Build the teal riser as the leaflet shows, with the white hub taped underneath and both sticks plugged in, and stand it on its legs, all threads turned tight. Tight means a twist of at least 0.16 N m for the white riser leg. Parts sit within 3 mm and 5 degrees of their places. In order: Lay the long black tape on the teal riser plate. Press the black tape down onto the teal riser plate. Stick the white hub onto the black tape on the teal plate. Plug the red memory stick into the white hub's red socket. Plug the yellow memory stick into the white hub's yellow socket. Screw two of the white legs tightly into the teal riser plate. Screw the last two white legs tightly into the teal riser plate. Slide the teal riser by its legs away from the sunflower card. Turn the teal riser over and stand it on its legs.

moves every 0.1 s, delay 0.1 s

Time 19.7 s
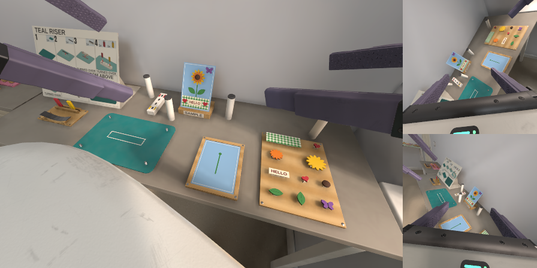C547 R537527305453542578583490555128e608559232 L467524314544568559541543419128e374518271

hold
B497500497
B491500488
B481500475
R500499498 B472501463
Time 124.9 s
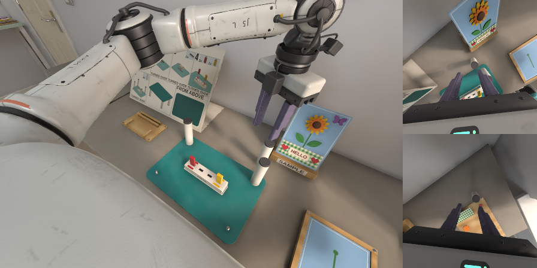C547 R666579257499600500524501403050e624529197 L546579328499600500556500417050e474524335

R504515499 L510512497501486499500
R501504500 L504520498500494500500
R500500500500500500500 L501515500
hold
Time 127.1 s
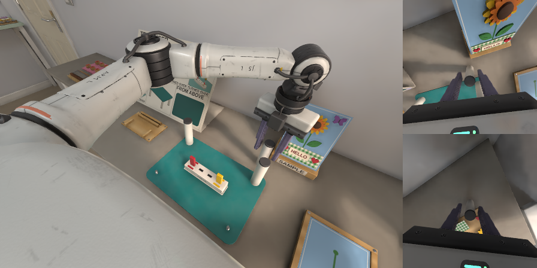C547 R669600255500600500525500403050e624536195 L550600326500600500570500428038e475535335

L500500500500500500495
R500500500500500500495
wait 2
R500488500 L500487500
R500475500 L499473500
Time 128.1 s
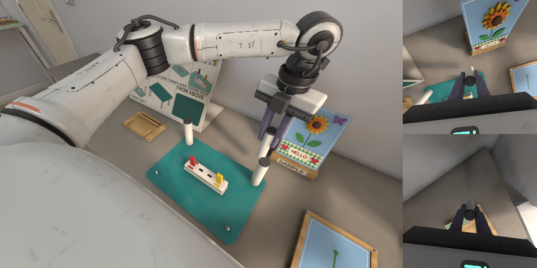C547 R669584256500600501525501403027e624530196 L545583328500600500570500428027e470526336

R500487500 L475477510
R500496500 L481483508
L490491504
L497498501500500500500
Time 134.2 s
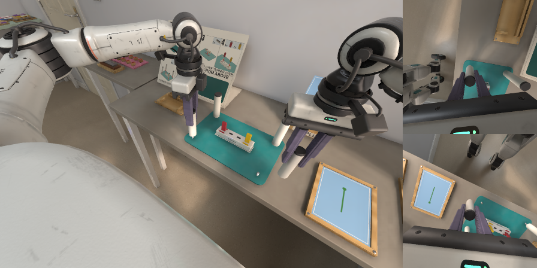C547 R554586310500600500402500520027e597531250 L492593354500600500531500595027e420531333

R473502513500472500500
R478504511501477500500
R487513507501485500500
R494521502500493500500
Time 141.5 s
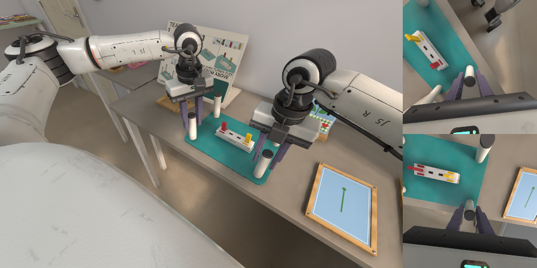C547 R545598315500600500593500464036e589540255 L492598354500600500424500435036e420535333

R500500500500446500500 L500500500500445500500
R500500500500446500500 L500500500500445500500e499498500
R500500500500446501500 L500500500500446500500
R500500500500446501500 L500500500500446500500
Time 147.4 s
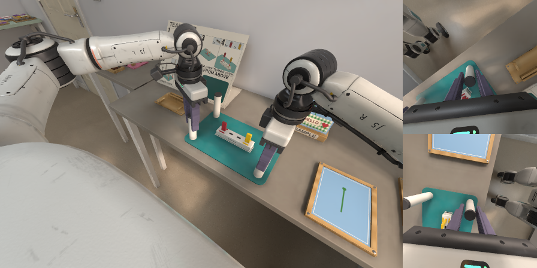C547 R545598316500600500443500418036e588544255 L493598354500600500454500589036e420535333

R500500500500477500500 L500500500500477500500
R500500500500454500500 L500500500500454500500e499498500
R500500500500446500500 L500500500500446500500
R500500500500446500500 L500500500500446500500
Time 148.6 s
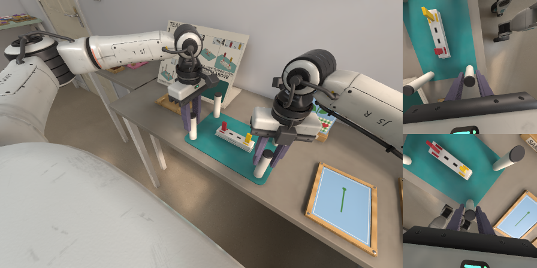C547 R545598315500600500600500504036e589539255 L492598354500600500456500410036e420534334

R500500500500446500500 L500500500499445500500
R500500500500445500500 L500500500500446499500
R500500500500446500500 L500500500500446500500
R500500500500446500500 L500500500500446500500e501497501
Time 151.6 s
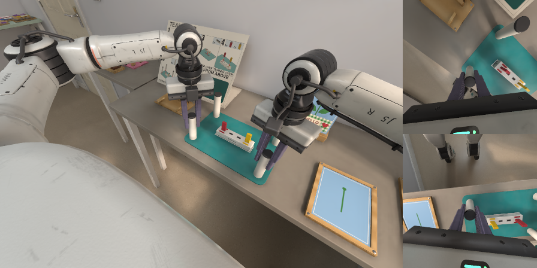C547 R545598315500600500444500583027e590537255 L492599354500600500599500510027e420535333

R500500500500554500500 L500500500500554500500
R500500500500554500500 L499500500500554500500
R500500500500554500500 L499500500501555500500
R500500500500554500500 L499500500501555500500
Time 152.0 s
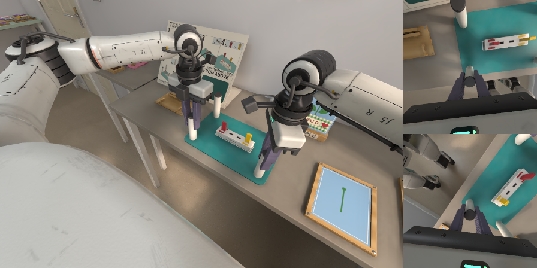C547 R545598315500600500524500597027e589537255 L493599354500600500574500433027e420535334

R500500500500554500500 L499500500500554500500
R500500500500554500500e499506500 L499500500500554500500e499498501
R500500500500554500500 L499500500500554500500
R500500500500555500500 L499500500500554500500
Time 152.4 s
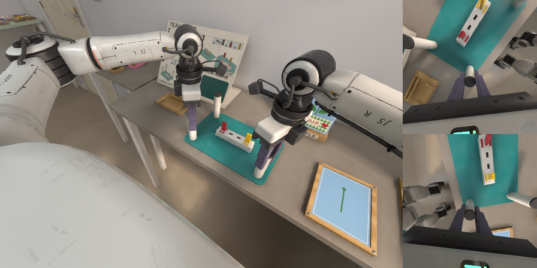C547 R545598315500600500592500539027e589539255 L493599354500600500490500400027e420535334

R500500500500555500500 L499500500500554500500
R500500500500554500500 L499500501500554500500
R500500500500554500500 L499500501500554500500e499498500
R500500500500554500500 L499500501500554500500
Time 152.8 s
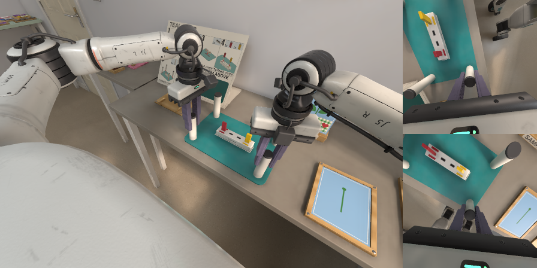C547 R545598315500600500595500467027e589540255 L493599354500600500427500432027e421536334

R500500500500554500500 L499500501500554500500
R500500500500554500500 L499500501500554500500
R500500500500554500500 L500500501500554500500
R500500500500554500500 L500500501500554500500e499498500
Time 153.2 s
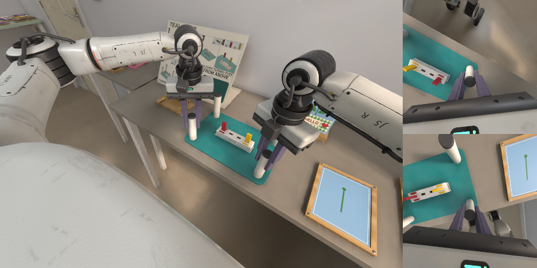C547 R545598315500600500540500408027e589541255 L492599354500600500400500509027e420535334

R500500500500554500500 L500500501500555500500
R500500500500554500500e499506500 L500500501500555500500
R500500500500551500510 L500500501500550500510
R500500500500531500509 L500500501500531500509
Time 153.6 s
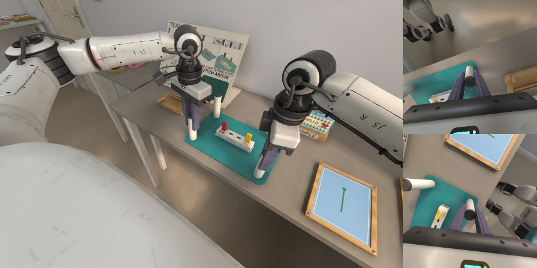C547 R545598315500600500460500409027e588543255 L492599354500600500439500579027e420535334

R500500500500510500500
hold
R500501500500500500500 L500500500500500500500
hold
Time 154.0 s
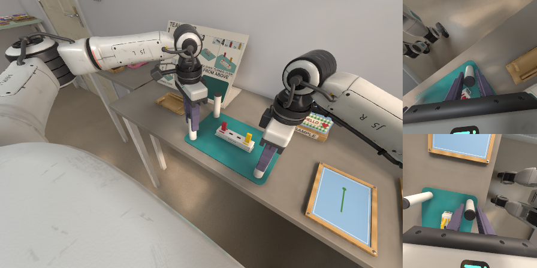C547 R545598315500600500444500417036e588544255 L492599354500600500454500589036e420535333

R500500500
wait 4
R500500500500477500500 L500500500500477500500
R500500500500454500500 L500500500500454500500e499498500
R500500500500447500500 L500500500500446500500
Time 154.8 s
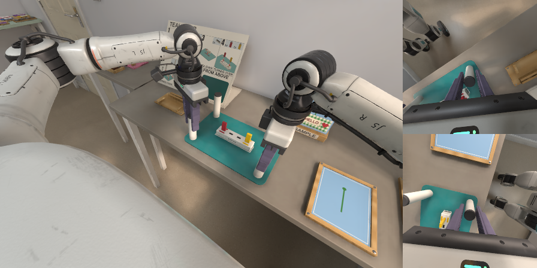C547 R545598315500600500465500406036e588543255 L492599354500600500434500575036e420535333

R500500500500446500500 L500500500500446500500
R500500500500445500500 L500501499500446500500
R500500500500446500500 L500500500500446500500e499499500
R500500500500446500500 L500500500500446499500
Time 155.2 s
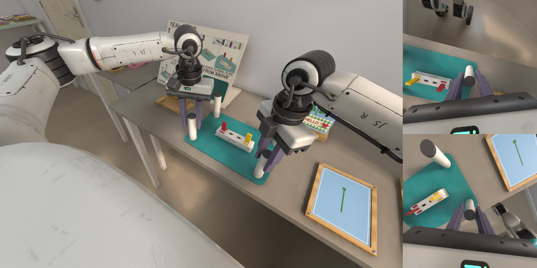C547 R545598315500600500537500407036e589541255 L492599354500600500401500512036e420535334

R500500500500446500500 L501500500500445499500
R500500500500446501500 L500500500500445500500
R500500500500446501500 L500500500500446500500e501497501
R501500500501446500500 L500500500500446500500
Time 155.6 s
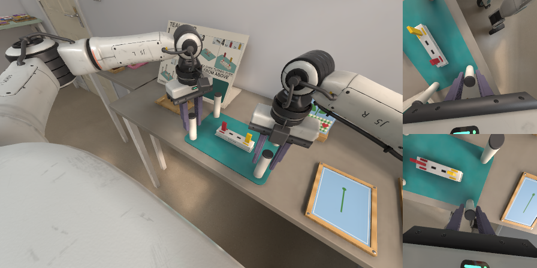C547 R545598315500600500597500474036e589539255 L492599354500600500432500427036e420535334

R500500500501446500500 L500499500500446499500
R500500500500446500500 L500500500500446499500
R500500500500446500500 L500501500500446500500
R500500500500445500500 L500500500499446500500
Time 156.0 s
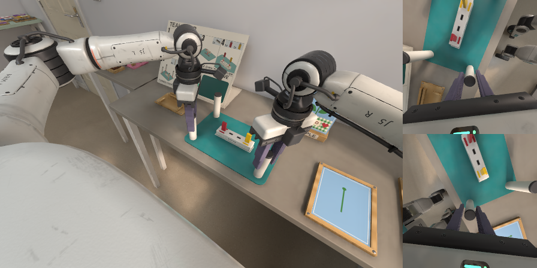C547 R545598315500600500590500545036e589538255 L492599354500600500497500400036e420535333

R500500500500445500500 L500500500500446500500e500496501
R500500500500446500500 L500500500500446500500
R500500500500446500500 L501499500500446500500
R500500500500446500500 L500500500500445500500
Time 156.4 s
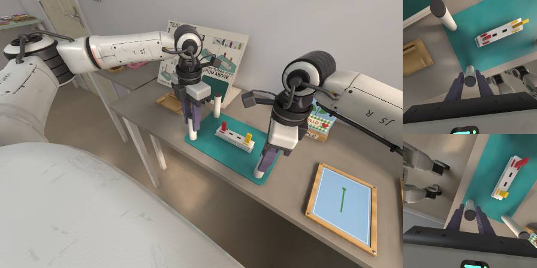C547 R545598315500600500517500599036e590537255 L492599354500600500579500438036e420535334

R500499500500446500500 L500500500500445500500
R500499500500446500500 L500500500500446500500
R500500500500446500500 L500500500500446500500
R500501500500446500500 L500500500500446500500
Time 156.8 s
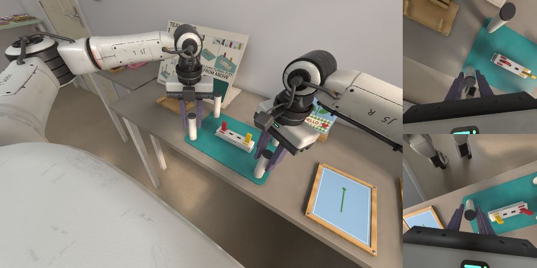C547 R545598315500600500447500585036e590536255 L492599354500600500600500507036e420535334

R500500500500450500500 L500500500500450500500e499498500
R500500500500469500500 L500500500500469500500
R500500500500489499500 L500500500500489500500
hold
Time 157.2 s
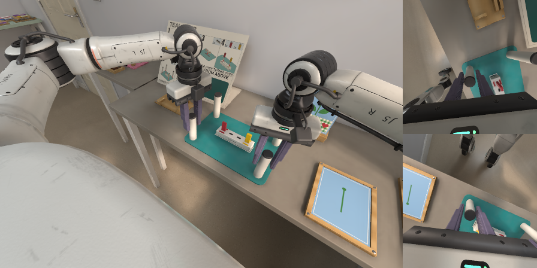C547 R545598315500600500405500531036e590536255 L493599354500600500572500569036e420535334

R500500500500500500488 L500500500500500500488
hold
hold
hold
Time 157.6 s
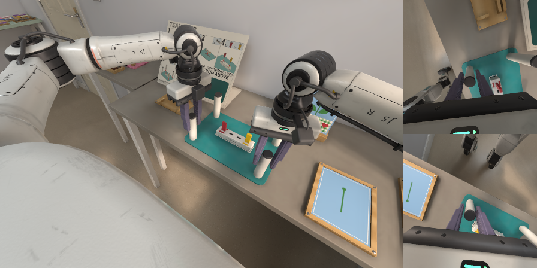C547 R545598315500600500405500531036e590536255 L492599354500600500572500570036e420535334

hold
R500500500500500500495 L500500500500501500495
hold
L500500500500500500500
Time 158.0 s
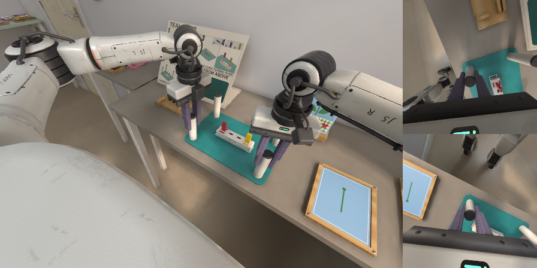C547 R545598315500600500405500531027e590536255 L492599354500600500572500569027e420535334

hold
hold
R500500500500524500500e499503501 L500500500500523500500
R500500500500547500500 L500500500500546500500
R500500500500553500500 L500500500500553500500e500499500
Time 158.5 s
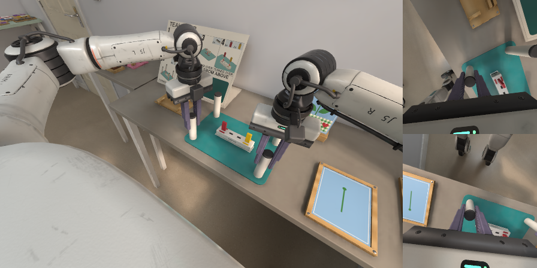C547 R545597315500600500416500554027e590535255 L492598354500600500587500549027e420535334

R500500500500554500500 L500500500500554500500
R500500500500554500500e500506499 L500500500500555500500
R500500500500554500500 L500500500500555500500
R500500500500555500500 L499500500500554500500
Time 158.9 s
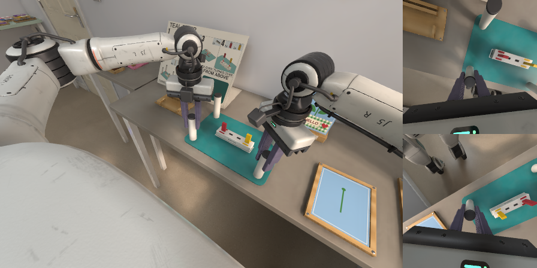C547 R545599315500600500492500600027e589539255 L493600354500600500591500459027e420536333

R500500500500555500500 L499500500500554500500
R500500500500554500500 L499500500500554500500
R500500500500554500500 L499500500500554500500
R500500500500554500500 L499500500500554500500
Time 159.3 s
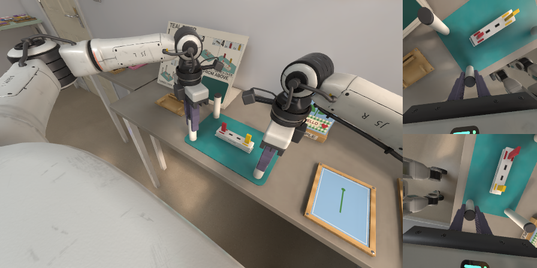C547 R545599315500600500561500579027e589539255 L493600354500600500541500409027e420536334

R500500500500554500500 L499500500500555500500e499498500
R500500500500555500500 L499500500500555500500
R500500500500555500500 L499500500500554500500
R500500500500554500500 L499500501500554500500
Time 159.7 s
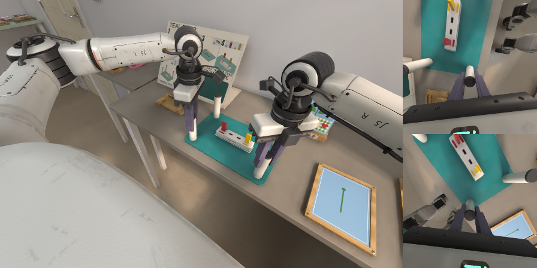C547 R545599315500600500600500498027e589541255 L493599354500600500451500413027e420536334

R500500500500554500500 L499500501500554500500
R500500500500554500500 L499500501500554500500e498497500
R500500500500554500500 L499500501500554500500
R500500500500554500500 L500500501500554500500
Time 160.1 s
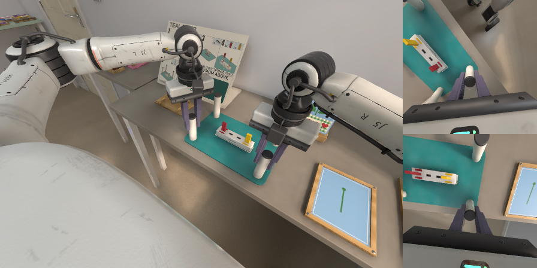C547 R545598316500600500573500432027e589541255 L492599354500600500405500468027e420535334

R500500500500555500500 L500500501500554500500
R500500500500555500500 L500500501500555500500
R500500500500554500500 L500500501500555500500
R499500500500554500500 L500500501500554500500
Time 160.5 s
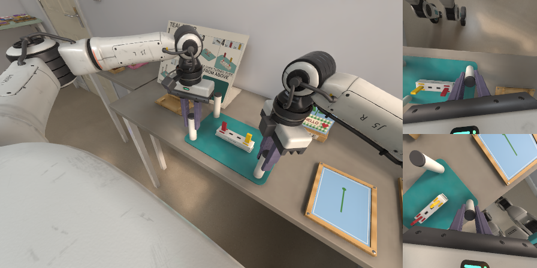C547 R545598315500600500488500401027e589543255 L492599354500600500418500557027e420536334

R500500500500550500510 L500500500500550500510e499498500
R500500500500531500509 L500500500500531500509
R500500500500511500500 L500500500500511500500
hold
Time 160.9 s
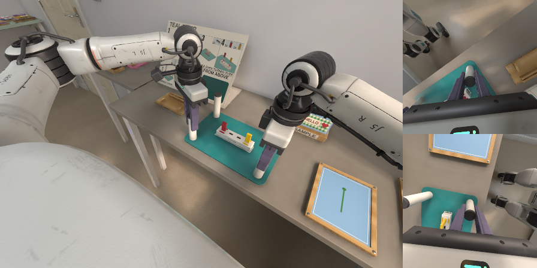C547 R545598315500600500443500418036e588544255 L492599354500600500455500589037e420535333

hold
hold
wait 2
R500500500500477500500 L500500500500477500500
R500500500500455500500 L500500500500455500500
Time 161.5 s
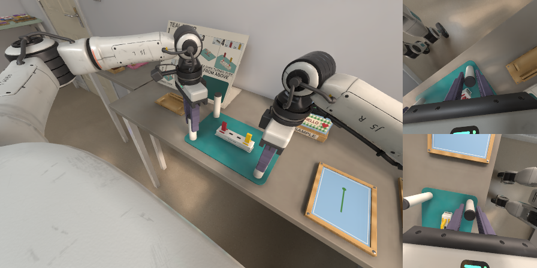C547 R545598315500600500447500415036e588544255 L492599354500600500450500587036e420535333

R500500500500448500500 L500500500500448500500
R500500500500447500500 L500500500500447500500e499498500
R500500500500447500500 L500500500500447500500
R500500500500447500500 L500500500500447500500
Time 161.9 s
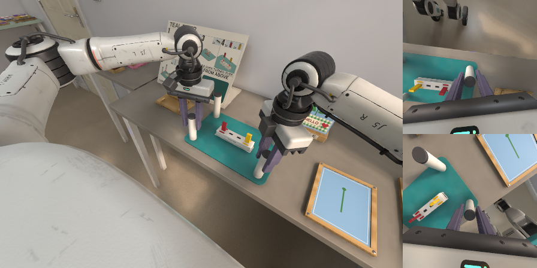C547 R545599315500600500534500406036e589542255 L492599354500600500401500515036e420535334

R500500500500447500500 L500501500500447500500
R500500500500447500500 L500500500500447499500
R500500500500447500500 L500500500500447499500e499498500
R500500500500447500500 L500500500500447500500
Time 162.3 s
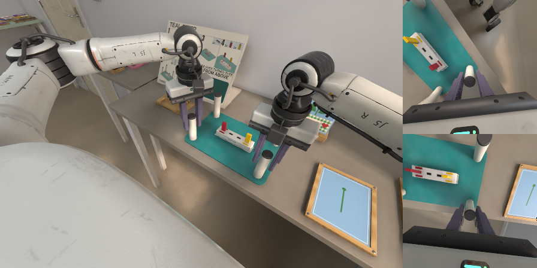C547 R545598315500600500592500460036e589540255 L492599354500600500421500438036e420535333

R500500500500447501500 L501499500500447500500
R500500500500447501500 L500500500500447500500
R500500500500447500500 L500500500500447500500
R500500500500446500500 L500500500500447500500
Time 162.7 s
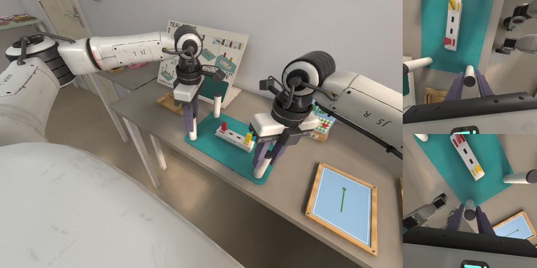C547 R545598315500600500595500530036e589539255 L492599354500600500481500402036e420535334

R500500500500446500500 L500500500500447500500e499498500
R500500500500447500500 L500500500500447500500
R500500500500447500500 L500500500500447500500
R500500500500447500500 L500500500500447500500
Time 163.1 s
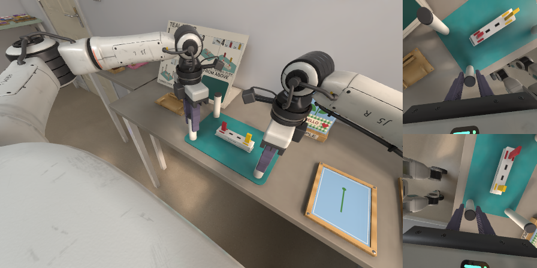C547 R545599315500600500534500594036e589537255 L492599354500600500566500425036e421535334

R500500500500447501500 L500500500500447500500
R500500500500447501500 L500500500500447500500e499498500
R501500500500447500500 L500500500500447500500
R500500500500447499500 L500500500500447500500
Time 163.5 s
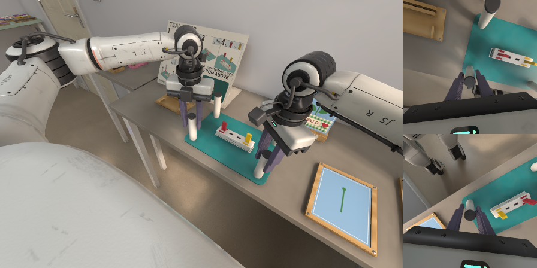C547 R545599315500600500455500589036e590537255 L492599354500600500600500497036e420535334

R500500500500447500500 L500500500500448500500
R500500500500447500500 L500500500500448500500
R500500501500447500500 L500500500500447500500e499498500
R499500500500447500500 L500500500500447500500
